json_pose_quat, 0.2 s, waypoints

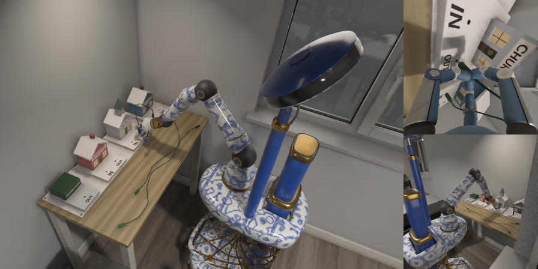R 693 -57 81, 76 -8 -65, 65 -8 76, 1, tips 0 -8 131, 8 2 134, -8 2 134. Base. Camera -133 962 1277, 29 -67 -68, -88 -47 9
{"arm": {"position": [0.693, -0.057, 0.081], "rotation": [0.308, 0.679, 0.604, 0.282], "gripper": 0.001, "thumb": [0.000, -0.008, 0.131], "index": [0.008, 0.002, 0.134], "middle": [-0.008, 0.002, 0.134]}, "base": [0.000, 0.000, 0.000]}

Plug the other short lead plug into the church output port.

{"arm": {"position": [0.696, -0.061, 0.076], "gripper": 0.000, "thumb": [0.000, -0.002, 0.126], "index": [-0.009, -0.005, 0.120], "middle": [0.009, -0.005, 0.120]}}
